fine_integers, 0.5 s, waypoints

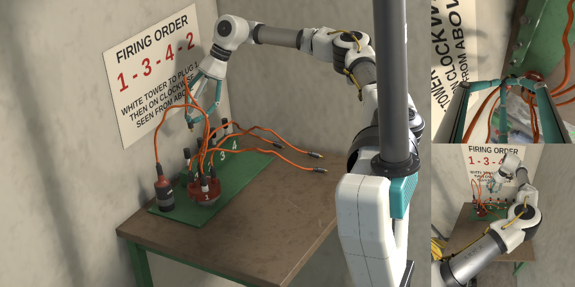R 694 -467 237, 41 35 -84, -87 42 -25, 12, tips 0 -12 199, 12 7 199, -10 6 199. Base. Camera -255 1058 1125, 44 -76 -48, -89 -43 -13
69409,-46736,23718,-14417,21382,804,1216,0,-1182,19930,1157,731,19902,-1038,588,19887,0,0,0

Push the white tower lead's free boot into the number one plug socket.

71698,-45986,18829,-14202,21219,722,0,0,-417,19740,406,391,19619,-323,-82,19585,4,-2,2
